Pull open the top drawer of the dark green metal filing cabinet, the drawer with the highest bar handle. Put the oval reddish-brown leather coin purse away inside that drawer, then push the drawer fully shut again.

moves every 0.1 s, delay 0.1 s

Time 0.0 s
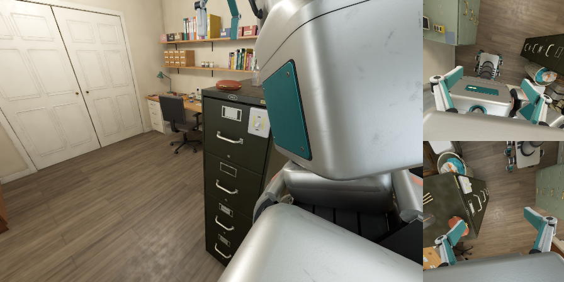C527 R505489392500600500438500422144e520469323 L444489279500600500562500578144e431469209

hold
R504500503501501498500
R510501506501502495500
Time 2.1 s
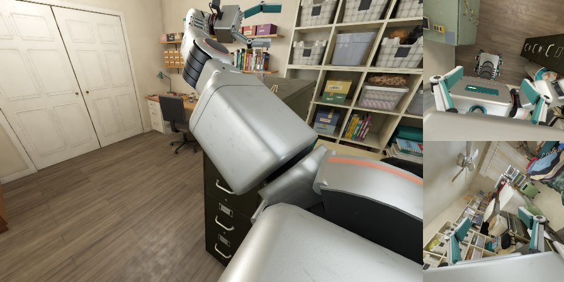C527 R547479402590501457470573439124e497506351 L444489279500600500562500578144e431469209

R478488475488526474500e490552517
R473487473490527475490e494553517
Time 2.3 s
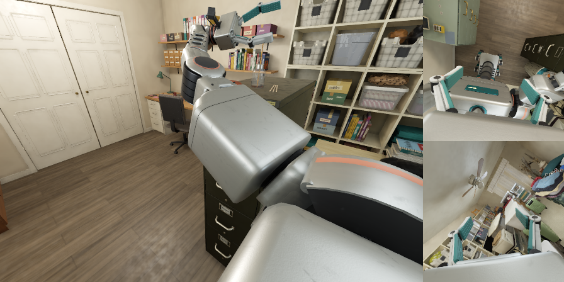C527 R544477398582483446473573437113e494514354 L444489279500600500562500578144e431469209

R466487470492529477500e500554518
R460487468494531478490e506556519
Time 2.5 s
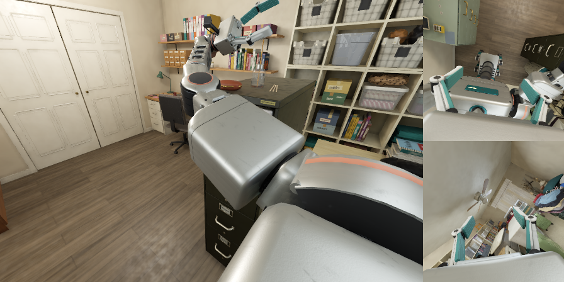C527 R539474394570469435474573437103e492522357 L444489279500600500562500578144e431469209

R453488467497532479500e513553520
R446490467501533480491e521547520
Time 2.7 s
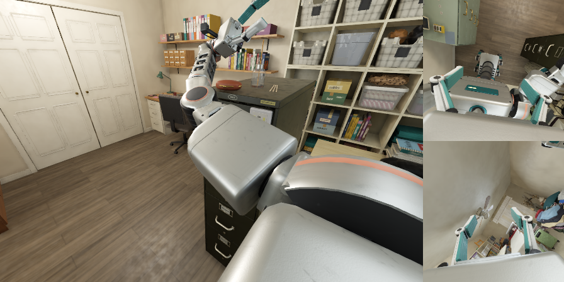C527 R533472388553459426472574439092e493532360 L444489279500600500562500578144e431469209

R440492468505534481500e529538520
R436495471508534483490e537529522
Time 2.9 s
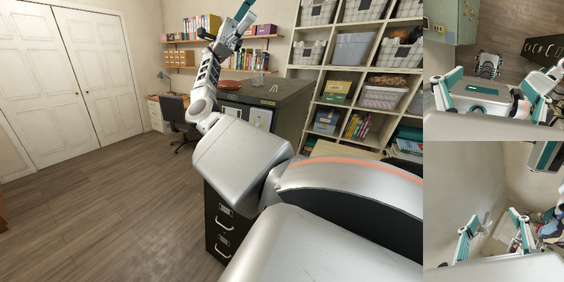C527 R524470383533454417470578445083e495540363 L444489279500600500562500578144e431469209

R433500477511534485500e546518524
R433505484514534486490e553507524
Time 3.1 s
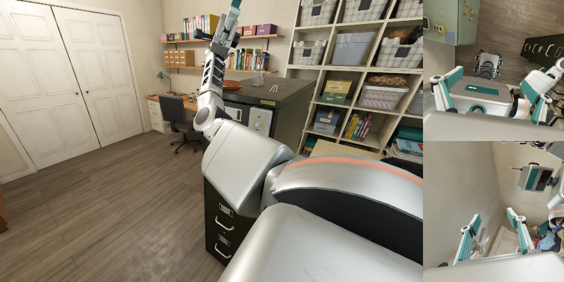C527 R513469378512456411468583455072e500545366 L444489279500600500562500578144e431469209

R436512493517533486500e558496521
R441518500519532487490e558488517
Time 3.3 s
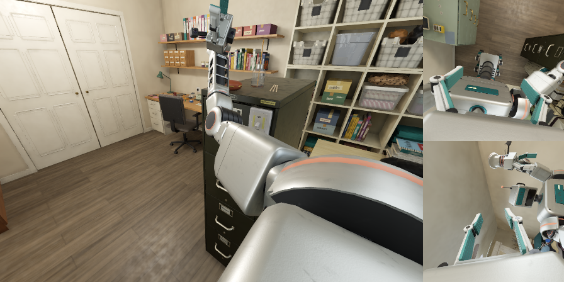C527 R501470375492464407467589468062e508547370 L444489279500600500562500578144e431469209

R448525507521530487500e557480513
R454531512523529486491e553476509
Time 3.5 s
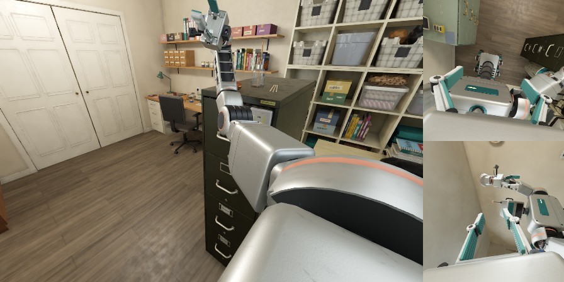C527 R491473375473476407470594484051e518546373 L444489279500600500562500578144e431469209

R462536515525527485500e548475505
R468540517526525484490e544475502
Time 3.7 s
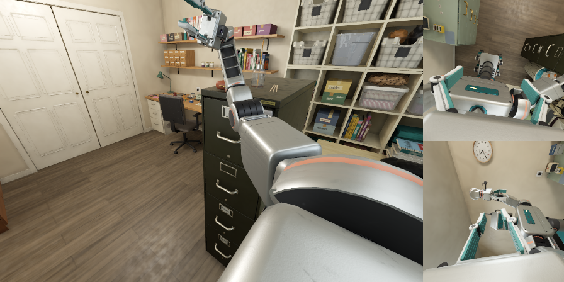C527 R483478376457491410477597501042e526542375 L444489279500600500562500578144e431469209

R474544518527522482500e538475500
R479547518528519481490e534475498
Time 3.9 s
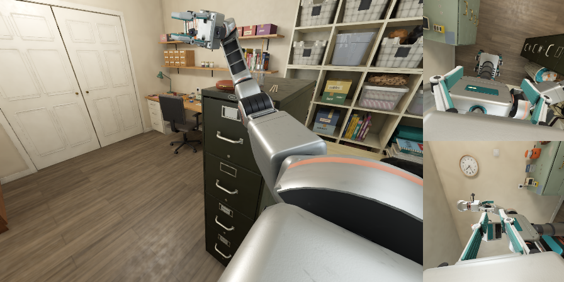C527 R478485379446508417487598518031e534538375 L444489279500600500562500578144e431469209

R484550519528517479500
R490553520529515478500
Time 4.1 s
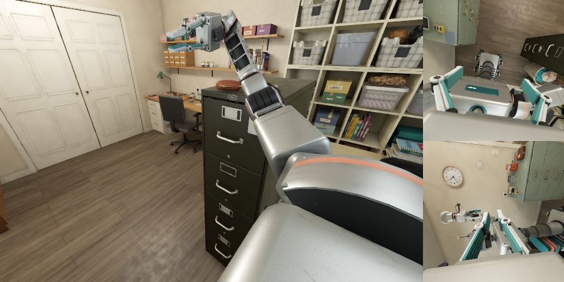C527 R474493382439527425501594534021e539534375 L444489279500600500562500578144e431469209

R496555522528513476500e524479495
R501556524528511475500e524478494
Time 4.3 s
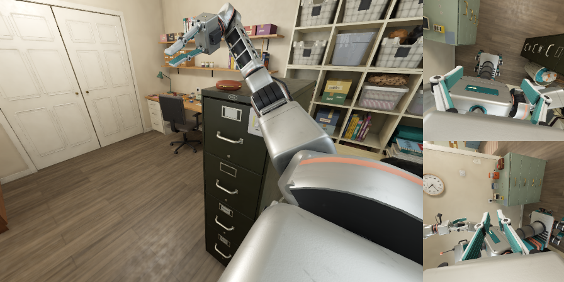C527 R472502385438547437516586548021e543531375 L444489279500600500562500578144e431469210

R507558526527509473500
R513559527526508472500
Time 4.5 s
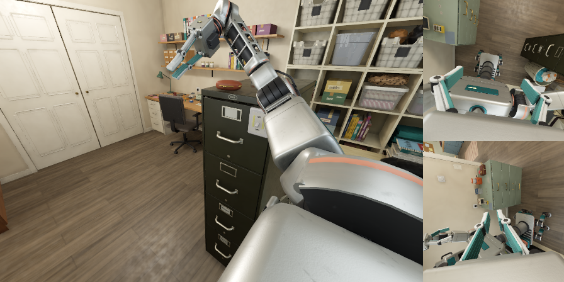C527 R472512389443564449531574559021e547528374 L444489279500600500562500578144e431469209

R519559528525506471500e516484493
R524558529524505471500e516483493
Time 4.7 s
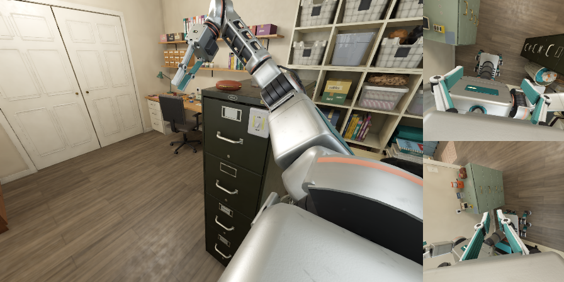C527 R474522393453580462544559568021e550525373 L445489279500600500562500578144e431469210

R530556529524504470500e516482492
R534555529523504468500e513482492
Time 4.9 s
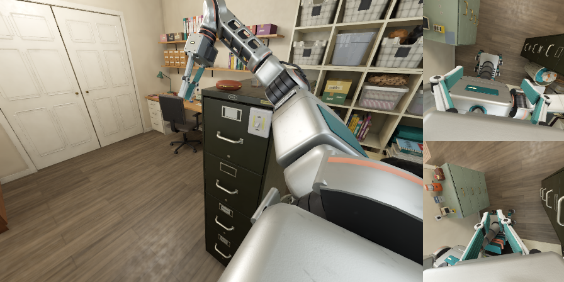C527 R478532398466591475555541573021e553522372 L444489279500600500562500578144e431469209

R538554529521503467500e510484492
R540554528520503467500e507485493
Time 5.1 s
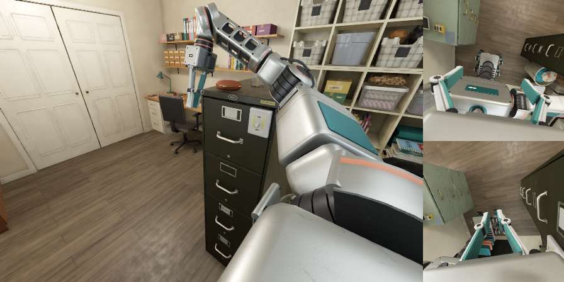C527 R484541403483598488562520576021e556519370 L444489279500600500562500578144e431469210

R541554527519502466500
R540553526518502466500
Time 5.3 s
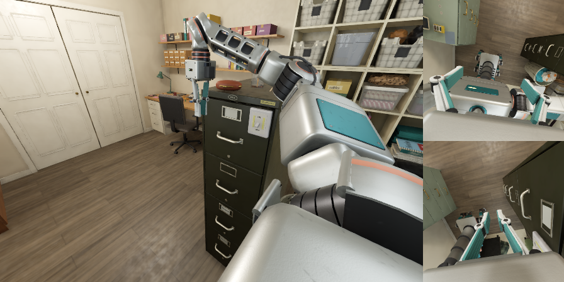C527 R490550408502600500565499576021e557517369 L444489279500600500562500578144e431469209

R537551524517502467500
R532549521517501468500
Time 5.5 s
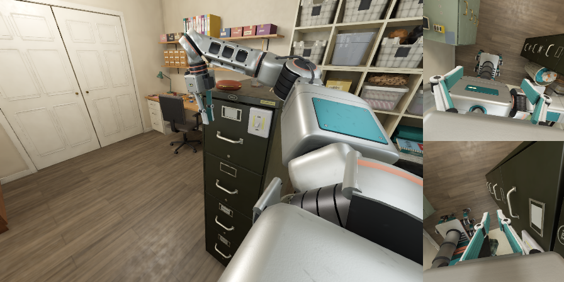C527 R497559412521597510564479574021e557516369 L444489279500600500562500578144e431469210

R524541517514501474500e484500502
R517531512511500481500e485498501
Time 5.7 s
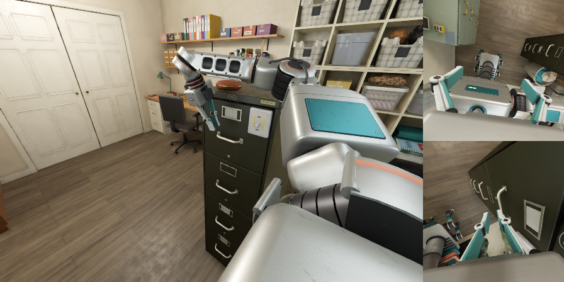C527 R503567415539590518559460571021e555516369 L444489279500600500562500578144e431469209

R510518507507500489500e490498501
R505509503504500494500
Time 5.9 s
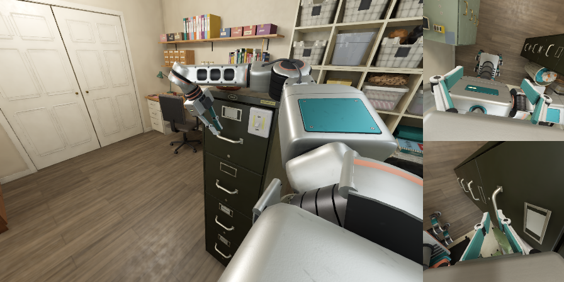C527 R505572418548584524554450568021e552516369 L444489279500600500562500578144e431469209

hold
R500501500
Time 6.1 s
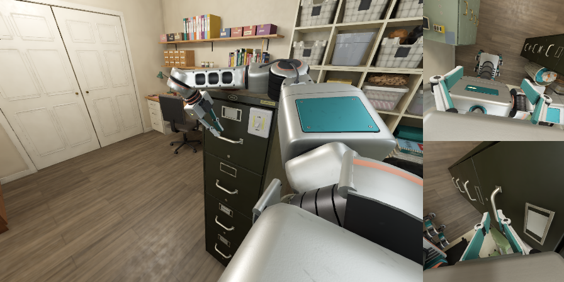C527 R506574418551582525553447567021e551516370 L444489279500600500562500578144e431469209

hold
hold
R502502501500499502500
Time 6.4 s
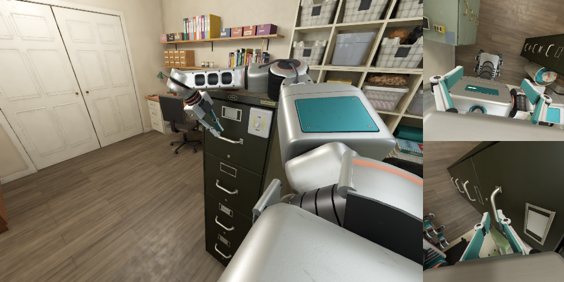C527 R506574418551582526552447566021e551516370 L444489279500600500562500578144e431469209

R505505502501498505500
R511509504502495509500
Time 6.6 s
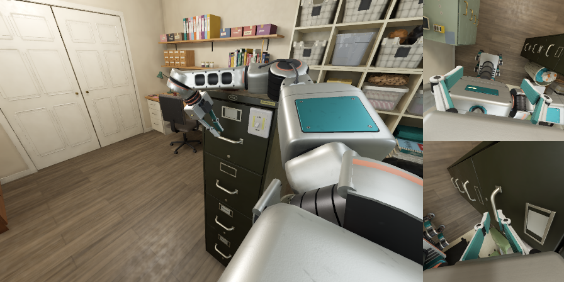C527 R506574418551582526553447567021e551516370 L444489279500600500562500578144e431469209

R515513505503494512500
R516515505503494512500
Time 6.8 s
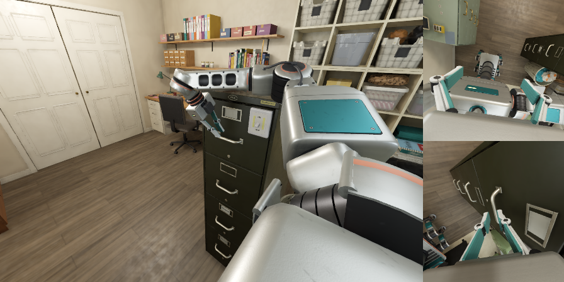C527 R507575418547584527553448567021e556518370 L444489279500600500562500578144e431469209

R514516505502495509500
R510515506501497505500
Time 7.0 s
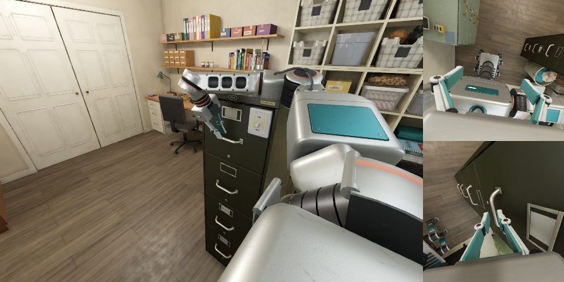C527 R510578419539587531554451568021e563522370 L444489279500600500562500578144e430469209

R508515506
R506513505
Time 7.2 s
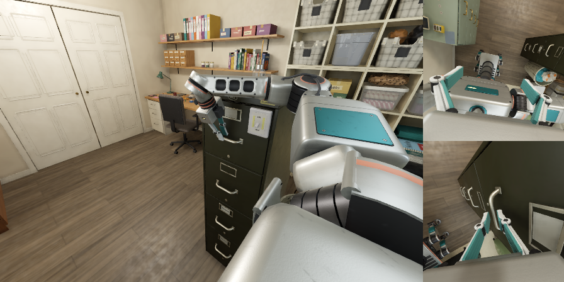C527 R512580420535588532555453569021e568526370 L444489279500600500562500578144e430469209

R505510504
R503506502
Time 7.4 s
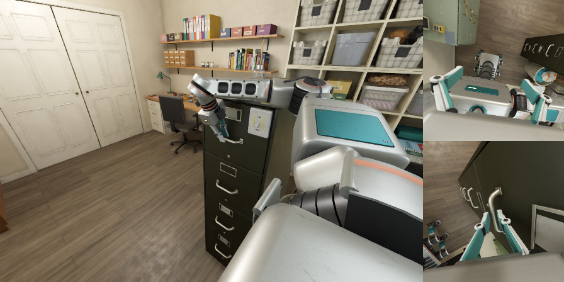C527 R513583421535588532555453569021e569527370 L444489279500600500562500578144e431469209

hold
hold
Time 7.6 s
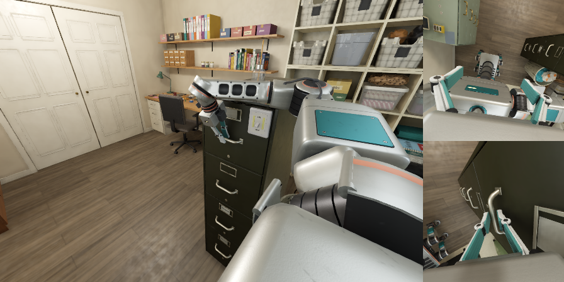C527 R514584422535588532555453569021e570528370 L444489279500600500562500578144e431469209

R500501500500500500479
hold
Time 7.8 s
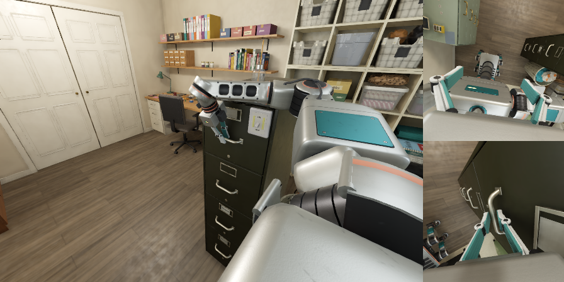C527 R514584422535588532555453569021e570528370 L444489279500600500562500578144e431469209

hold
hold
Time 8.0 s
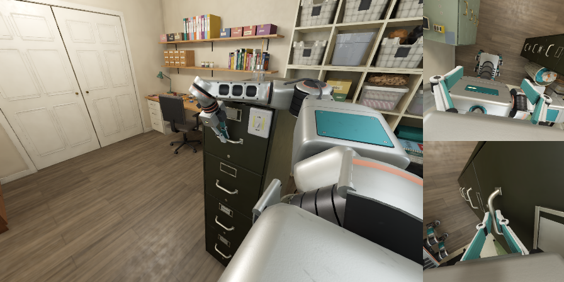C527 R514584422535588533555453569013e570528370 L444489279500600500562500578144e431469209

hold
hold
R498500498
